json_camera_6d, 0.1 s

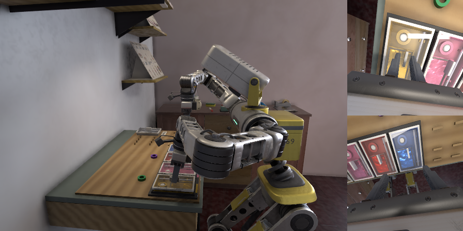R 67 44 1107, 1 97 24, 14 -24 96, 80. L 5 230 835, -19 95 26, 14 -24 96, 22. Base. Camera 479, -2 -97 -24
{"right": {"position": [0.067, 0.044, 1.107], "rotation": [-0.990, -0.020, 0.141, 0.142, -0.236, 0.961], "gripper": 0.080}, "left": {"position": [0.005, 0.230, 0.835], "rotation": [-0.972, -0.218, 0.091, 0.143, -0.237, 0.961], "gripper": 0.022}, "base": [0.000, 0.000, 0.000]}

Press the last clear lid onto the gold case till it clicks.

{"right": {"position": [0.068, 0.044, 1.106], "rotation": [-0.990, -0.020, 0.141, 0.142, -0.236, 0.961], "gripper": 0.080}, "left": {"position": [0.005, 0.202, 0.825], "rotation": [-0.977, -0.193, 0.094, 0.139, -0.234, 0.962], "gripper": 0.062}, "base": [0.000, 0.000, 0.000]}
